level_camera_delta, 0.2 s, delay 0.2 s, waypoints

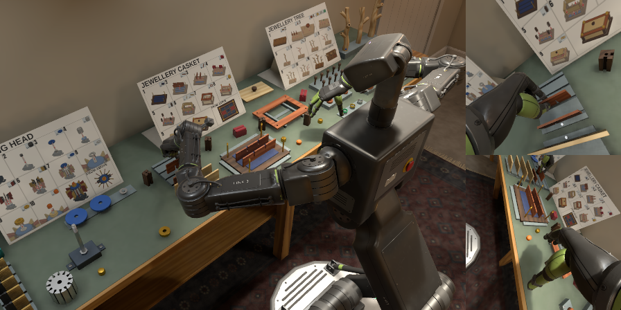R 354 997 1351, -1 100 1, -100 -1 -3, 96, tips 15 -12 123, 21 106 124, 4 106 125, -13 107 122, -28 104 102. L -208 1050 1152, 1 100 1, 71 0 -70, 0, tips 15 -37 124, 16 -53 126, 6 -44 70, -10 -40 62, -21 -40 56. Base. Camera 1125, -1 67 75, 100 1 0

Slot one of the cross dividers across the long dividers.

R500500500500500500500t500500500i500500500m500500500r500500500l500500500 L501452501499501500500t501491497i502509497m500500497r500500497l501501499 B500500500
